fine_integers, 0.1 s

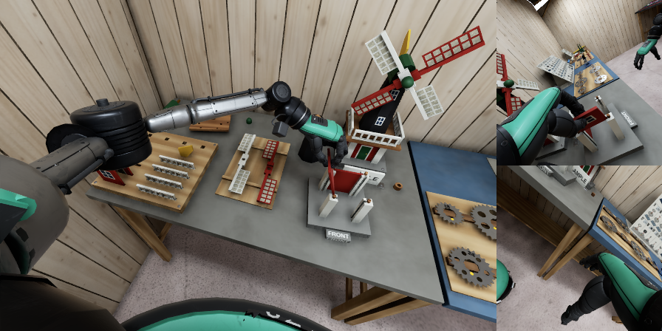R 115 -448 797, 1 1 -100, 100 0 1, 96, tips 15 -12 123, 21 106 124, 4 106 125, -13 107 122, -28 104 102. L 501 -65 1027, -9 -33 -94, -12 94 -32, 1, tips 15 -40 124, 23 -55 125, 7 -56 125, -11 -43 56, -22 -42 51. Base. Head 17 49. Camera 79 24 1454, 62 19 -76, 30 -96 0
11496,-44827,79699,22165,22250,209,9600,1500,-1210,12305,2109,10571,12422,398,10637,12530,-1252,10676,12160,-2814,10442,10219,50102,-6462,102671,1520,-29925,4961,65,1542,-3977,12399,2298,-5512,12518,736,-5571,12497,-1052,-4290,5617,-2203,-4168,5059,0,0,0,3003,8517

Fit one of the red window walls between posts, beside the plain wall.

11531,-44878,79659,22172,22257,215,9600,1492,-1200,12307,2112,10562,12425,393,10631,12533,-1256,10666,12164,-2815,10434,10224,50353,-8091,102576,1695,-30151,2275,0,1751,-5910,11593,2116,-4521,12112,614,-4682,12100,-1073,-4314,5612,-2132,-4088,5109,13,-13,1,2976,8497
